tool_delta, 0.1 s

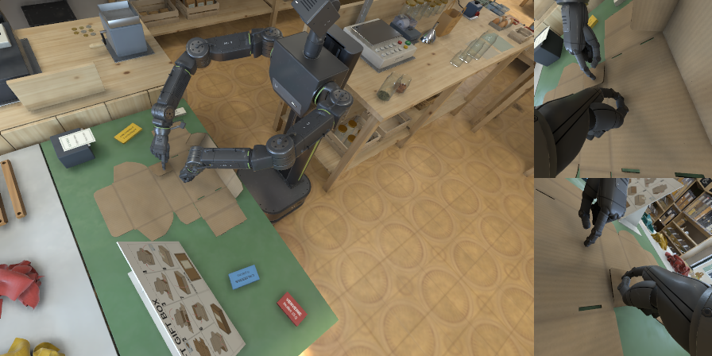R -280 1022 694, -1 100 -7, -9 -7 -99, 0, tips 28 66 79, 24 90 102, 4 34 53, -8 32 49, -18 31 46. L -136 1008 589, 31 94 -16, 83 -34 -43, 0, tips 28 -65 80, 25 -92 101, 4 -34 54, -8 -31 49, -19 -32 46. Base. Camera 1036, 14 84 53, 99 -16 0

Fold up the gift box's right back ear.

R497499496500500500500t500500500i499498501m500500500r500500500l500500500 L501499512494500500500t500500500i502496500m500500500r500500500l501500501 B500500500
